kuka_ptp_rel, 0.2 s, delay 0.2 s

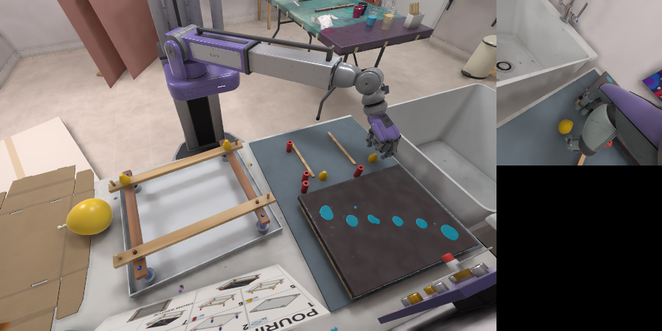R joints -36 94 284 -15 -60 25, 768 496 64, 0 -1 -100, 97 26 0, 45, tips 15 17 122, 23 77 123, 6 77 123, -8 32 78, -18 32 70. Torso joints 513. Base. Camera 1147 -75 639, -62 19 -76, 32 95 -3

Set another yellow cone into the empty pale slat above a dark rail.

PTP_REL {A1 0.09, A2 -0.83, A3 -0.8, A4 0.29, A5 0.96, A6 -0.10}
GRIP(17.9)
SET_thumb({thumb_x 0.0, thumb_y 4.9, thumb_z 0.1})
SET_index({index_x 0.0, index_y -3.0, index_z 0.0})
SET_middle({middle_x 0.0, middle_y -2.2, middle_z 0.1})
